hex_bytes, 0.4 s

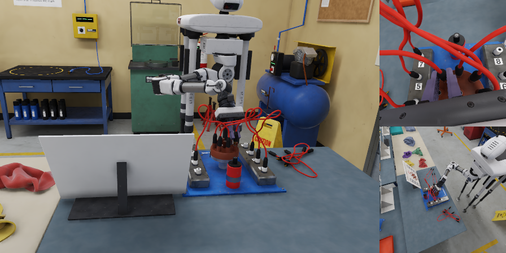R 200 439 1145, 22 73 -65, -95 0 -32, 16. Base. Camera 605, 1 33 94, 100 -4 0

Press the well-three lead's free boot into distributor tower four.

7677FB8B6800800800FF5800800800
